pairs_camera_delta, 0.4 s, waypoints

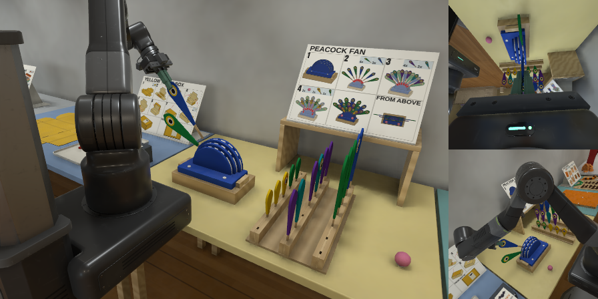R -200 -236 1099, 53 85 0, 52 -33 79, 3. Base. Camera 557, 3 -92 -40

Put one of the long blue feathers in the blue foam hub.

position x=+7 y=+11 z=+0 grip=-3 | base forward=+0 left=+0 turn_left=+0.0
